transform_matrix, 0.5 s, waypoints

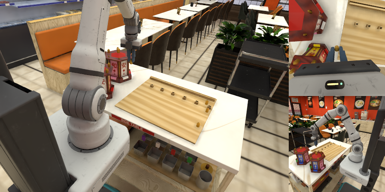R 560 136 1105, 1 -1 -100, 17 -99 1, 15. Base. Camera -255 -366 1528, 73 36 -58, 48 -88 6
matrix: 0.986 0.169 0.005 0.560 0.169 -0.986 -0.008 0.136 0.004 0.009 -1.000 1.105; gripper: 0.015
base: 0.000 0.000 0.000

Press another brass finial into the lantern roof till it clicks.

matrix: 0.985 0.170 0.006 0.580 0.170 -0.985 -0.003 0.291 0.005 0.004 -1.000 1.132; gripper: 0.007
